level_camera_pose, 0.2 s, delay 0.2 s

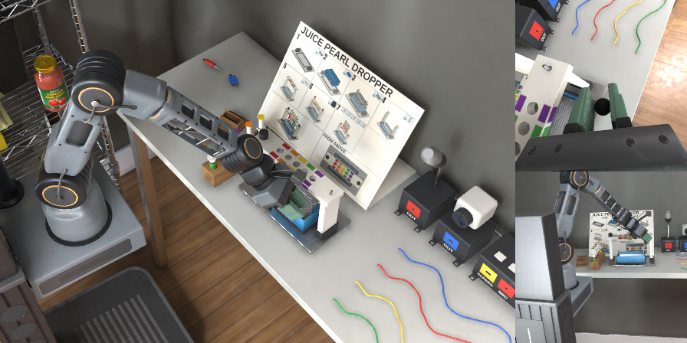R 91 1303 937, 66 70 -26, -36 0 -93, 23. Base. Camera 1471, 0 78 62, 100 0 0
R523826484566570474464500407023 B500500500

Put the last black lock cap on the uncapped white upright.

R535813492567571479470500404000
